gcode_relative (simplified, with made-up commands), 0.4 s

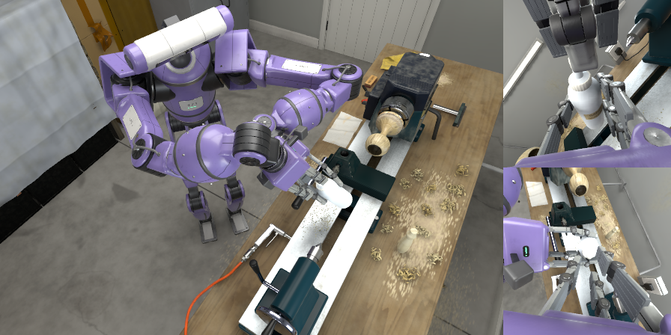R 645 228 363, -4 56 -82, 97 21 10, 24. L 635 293 289, 81 49 -31, 26 -79 -56, 50. Camera 1079 -7 1050, -60 13 -79, 28 96 -6

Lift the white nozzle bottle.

T1 G91 G1 X-0.1 Y3.8 Z-6.2 A0.1 B0.1 C0.0 S24.2
T2 G91 G1 X-0.1 Y0.1 Z0.0 A0.0 B0.0 C0.0 S45.2
